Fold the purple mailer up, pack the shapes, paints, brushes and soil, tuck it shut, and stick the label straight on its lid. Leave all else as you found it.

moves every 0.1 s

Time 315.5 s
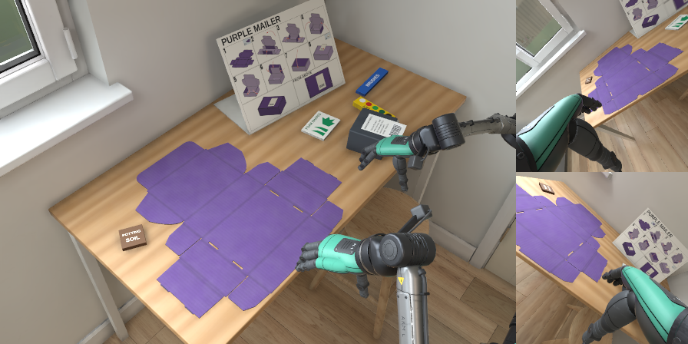C547 R578720453500600500422500562096t515488623i521606624m504606625r487607622l472604602e668701476 L538697371500600500578500438096t515512623i521394624m504394625r488393622l472396602e564698285

hold
B501503500
B504511499
L499500499 B509521497
B513532496
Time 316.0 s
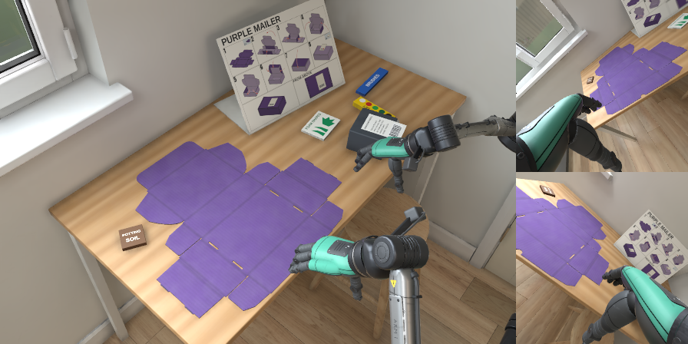C547 R575720451500600499422500562096t515488623i521606624m504606625r487607622l472604602e665701474 L534697369500600500578500437096t515512623i521394624m504394625r488393622l472396602e559698283

B517542495
B520550494
B522555493
B524559492
B525562492
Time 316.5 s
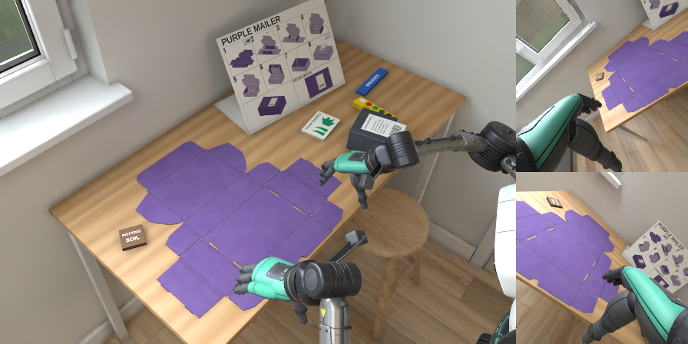C547 R549720438500600500423500564096t515488623i521606624m504606625r487607622l472604602e643701460 L506697357500600500576500435096t515512623i521394624m504394625r488393622l472396602e533698272

B526563492
B525561493
R501499500 B523557493
B520551494
B518543495
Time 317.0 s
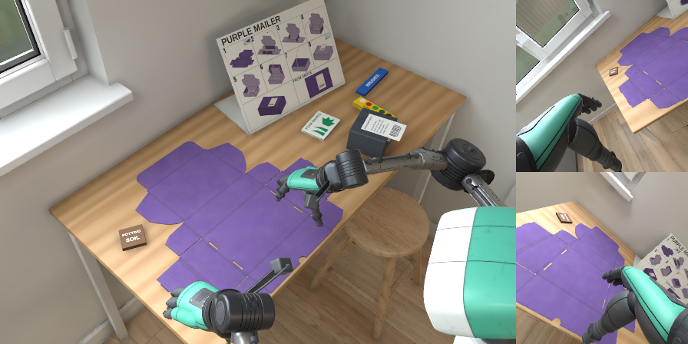C547 R523720425500600500425501566096t515488623i521606624m504606625r487607622l472604602e617701445 L478698346500600500575500433096t515512623i521394624m504394625r488393622l472396602e502698260

B514534496
B510525497
B505514498
hold
hold
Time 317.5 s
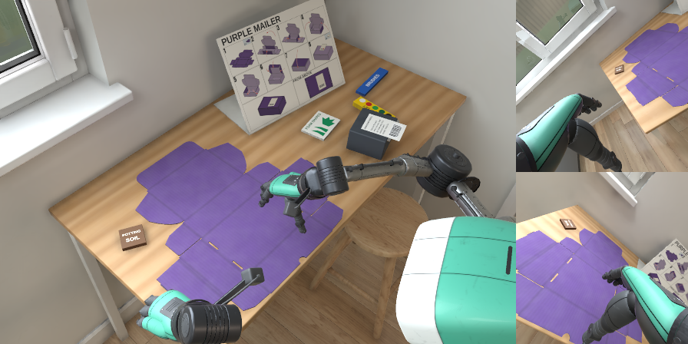C547 R515720422501600500426501567096t515488623i521606624m504606625r487607622l472604602e607701440 L469698343500600500574500433096t515512623i521394624m504394625r488393622l472396602e490698256

hold
hold
hold
hold
hold
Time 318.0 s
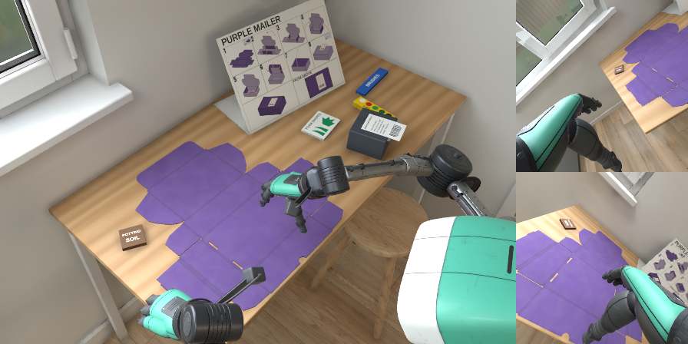C547 R515720422500600500426501567096t515488623i521606624m504606625r487607622l472604602e607701440 L470697343500600500574500433096t515512623i521394624m504394625r488393622l472396602e490698256

R501500500 L501500500
R500501500 L500501500
Re502497499 Le502496497
R500501500e504493498 Le504492494
Re505490496 Le506488492
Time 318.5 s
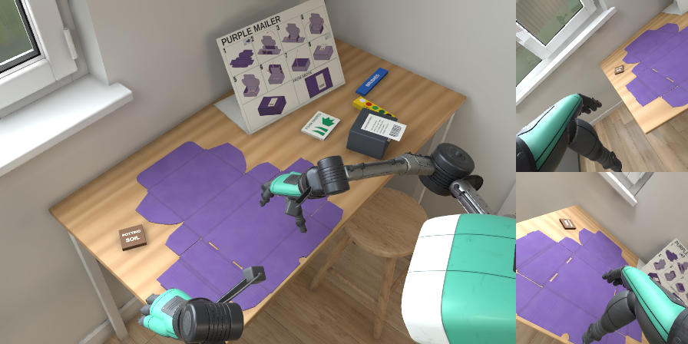C547 R515720422500600500426501567096t515488623i521606624m504606625r487607622l472604602e608699440 L470698343500600500574500433096t515512623i521394624m504394625r488393622l472396602e491696255

Re506490496 L501502500e507487491
Re507487495 Le508484490
Re507486494 Le509482490
Re507484494 Le509479489
Re507485494 Le509480490
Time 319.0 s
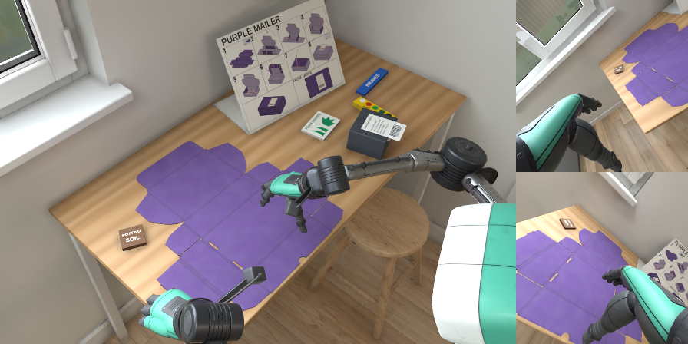C547 R515720422500600500426501567096t515488623i521606624m504606625r487607622l472604602e611692437 L470698343500600500574500433096t515512623i521394624m504394625r488393622l472396602e496687249

Re507485494 L500500500e508480491
Re506483493 Le508479492
Re506484493 Le508480492
Re505483493 Le507480493
R500500500e505484493 L500500499e507480494
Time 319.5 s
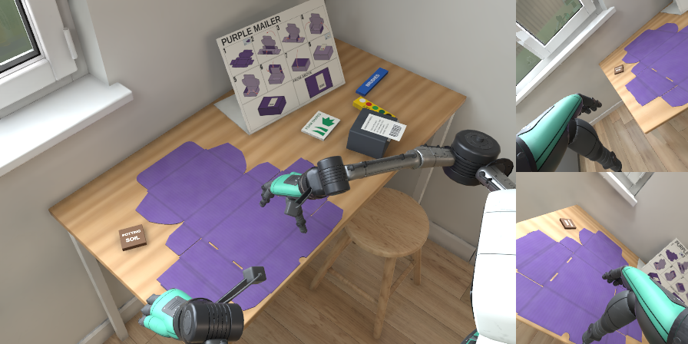C547 R515720422500600500426501567096t515488623i521606624m504606625r487607622l472604602e615683433 L470698343500600500574500433096t515512623i521394624m504394625r488393622l472396602e499677245

Re505484493 L500499500e506480494
R500499500e504483493 L500499500e506479495
Re504485493 Le505482496
Re503489495 Le504486497
R500499500e502492496 L500499500e503490498
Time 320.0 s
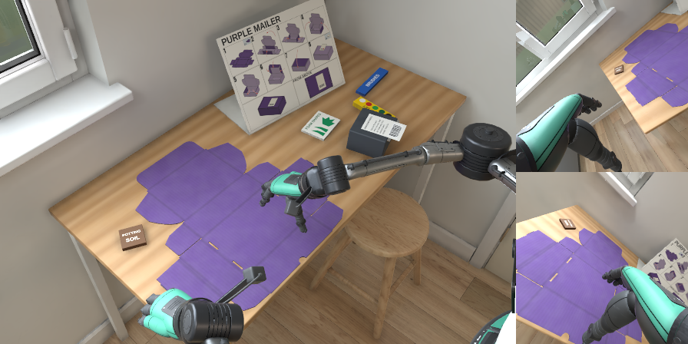C547 R515720422500600499426501567096t515488623i521606624m504606625r487607622l472604602e617675430 L470698343500600500574500433096t515512623i521394624m504394625r488393622l472396602e502667243

R500499500e501495498 Le502494499
Re501496499 L500498500
hold
hold
hold
Rt511507502i500505498m500502500
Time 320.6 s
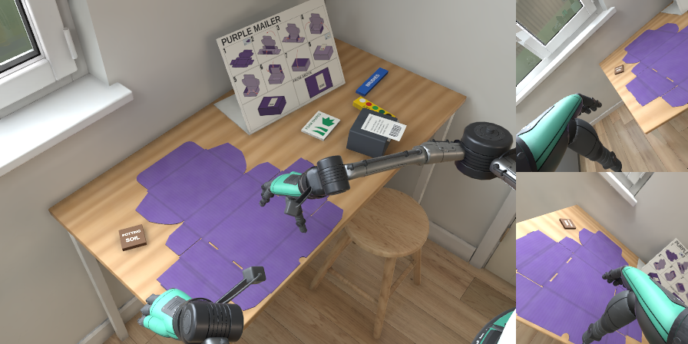C547 R515720422500600500426501567096t515488623i521606624m504606625r487607622l472604602e617674429 L470698343500600500574500433096t515512623i521394624m504394625r488393622l472396602e503665243

Rt543533499i502515493m500510498r500506498l499501499
Rt559563483i504530481m500524494r498514495l496506496
Rt545585463i505529479m500538483r496528485l492513489
Rt501586453i504524479m500534480r496529480l491515487
Rt483555467i502511489m501517488l492513487
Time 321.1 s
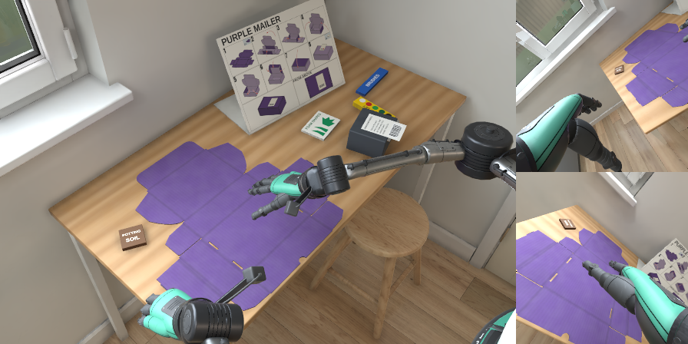C547 R515720422500600500426501567041t574588582i526641601m504648608r484637605l464615594e617674429 L470698343500600500574500433096t515512623i521394624m504394625r488393622l472396602e503665243

Rt482524487i501503497m501508492r499507494l495508492
Rt491505499i498493507m500499500
Rt495491507i491466524m499467519r500485512l499501498
Rt489476512i491434528m499416512r503439518l503468516
Rt480462509i494425518m501403478r506407489l512429505
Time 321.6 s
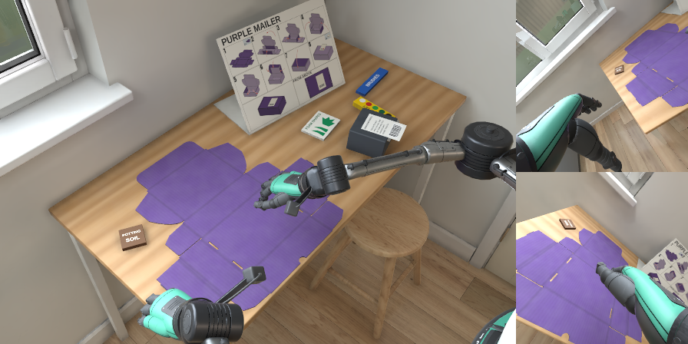C547 R515720422500600500426501567000t552585587i518595627m503589624r485601620l463602600e617674429 L470698343500600500574500433096t515512623i521394624m504394625r488393622l472396602e503665243

Rt469455497i499440503m503432455r506420457l516424475
Rt474466495i500467496m502474462r505461451l511452458
Rt484482495i500489498m501495485l506487467
Rt494494498i500499500m500498493r500499492l503500487
R501500501t498498498i500498500m500500495r500500495l501500496 L500500501
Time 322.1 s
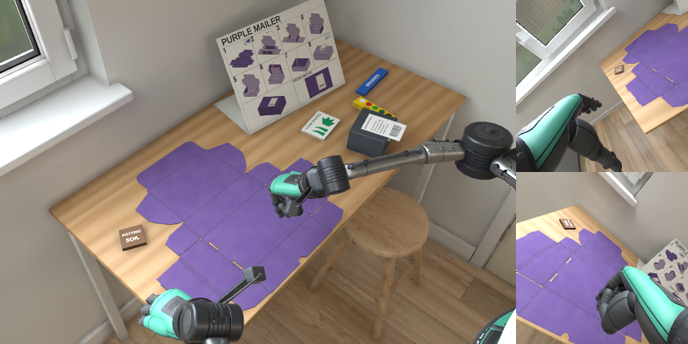C547 R515720422500600500426500567000t523546582i517552626m506543577r490540569l477539561e617674429 L470698343500600500574500433096t515512623i521394624m504394625r488393622l472396602e503665243

R503503517503501503500t498498499i500496499m500500496l501500498 L497508514498500500500
R506506538507502506500t498498498 L493518531496499500500
R509509552509503508500 L492524542495499500500
R509510555509503509500 L491524545495499501500
R509509554509503509500e523504504 L491524544495499501500
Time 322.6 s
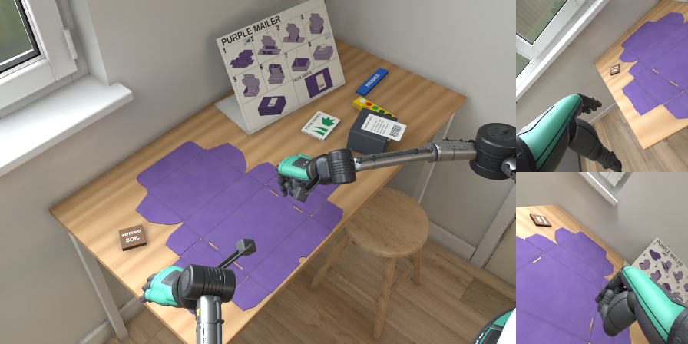C547 R518724445489599513430483569000t521544580i517548625m506544575r490540566l478539560e626677431 L466708361500600492575495434096t515512623i521394624m504394625r488393622l472396602e496669260

R509508552509503509500e520503503 L491524542495500501500
R509508552509503510500e517505502 L491525542495500502500
R509509552509503510500 L491525543495499502500e499504552
R508510553510503509500 L491525544495499501500
R508511553510503509500 L490524543496499501500
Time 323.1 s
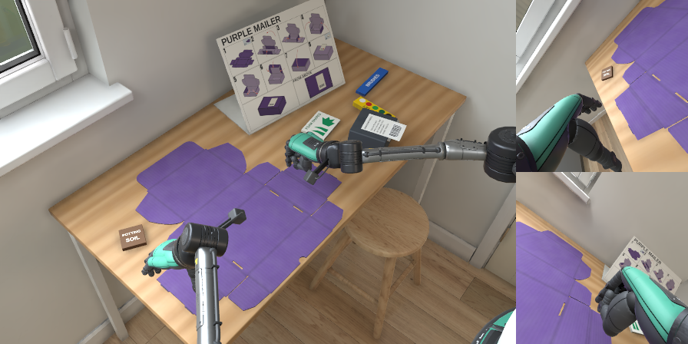C547 R522728471476593528437463568000t521544580i517548625m506544575r490540566l478539560e634679432 L462720380500598483575489435096t515512623i521394624m504394625r488393622l472396602e494673287

R505513549509503508500 L489527541496500502500
R501517545507502507500 L487530538497500502500
R493526538505501506500 L484535533498500501500
R487533531503501504500 L480538528499500501500
R488525517502501502500 L485527517
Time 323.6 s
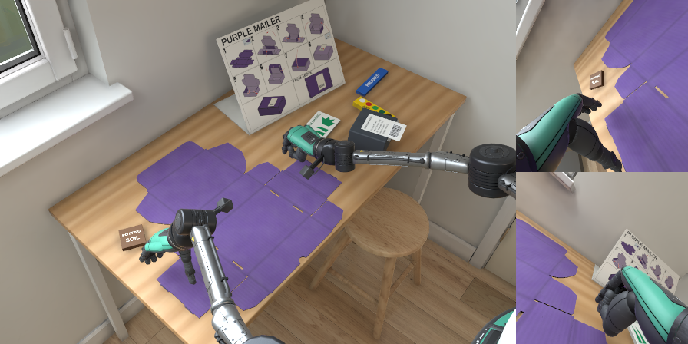C547 R520741495467586538444449565000t521544580i517548625m506544575r490540566l478539560e626688428 L454739400499597476576485436096t515512623i521394624m504394625r488393622l472396602e505678315

R494511505 L493511507
hold
hold
hold
hold
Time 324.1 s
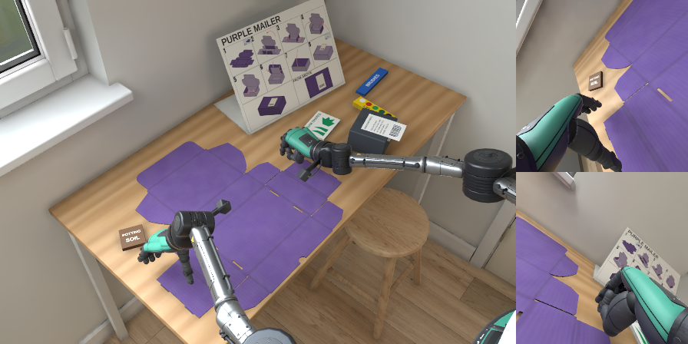C547 R519742495466586539444448565000t521544580i517548625m506544575r490540566l478539559e623690427 L453740401498597477576486436096t515512623i521394624m504394625r488393622l472396602e507679318

R499500500
L499500499
R499499500
hold
hold
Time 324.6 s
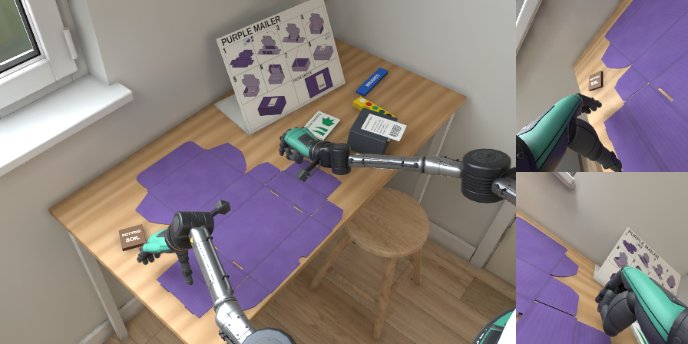C547 R518743495466586539444448565000t521544580i517548625m506544575r490540566l478539559e623690427 L453740401498597477576486436096t515512623i521394624m504394625r488393622l472396602e507679318

hold
R502507499 L506506503
R503513499e498504497 L510512506
R502515499e497504497 L509514505
R501510500 L504510502
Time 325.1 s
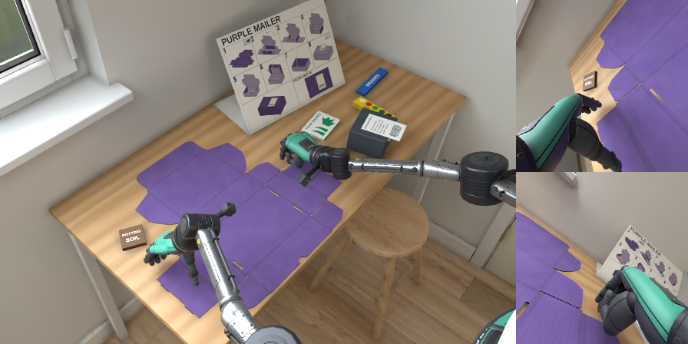C547 R519747495466586539444448565000t521544580i517548625m506544575r490540566l478539559e622691426 L456744402498597477576486436096t515512623i521394624m504394625r488393622l472396602e509680320

R501507499 L501507499
hold
hold
hold
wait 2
R501499500 L501499500
